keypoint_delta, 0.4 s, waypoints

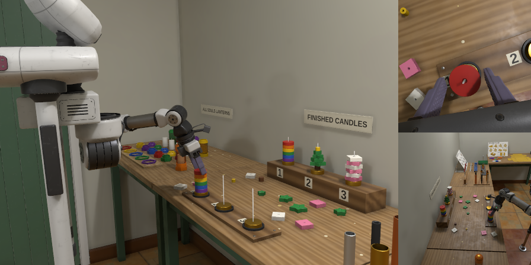R -10 368 1363, 35 93 13, 34 0 -94, 60. Base. Camera 483, -1 17 99, 100 3 0

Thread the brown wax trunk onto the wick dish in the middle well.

R503486502504500496500500504 B500500500
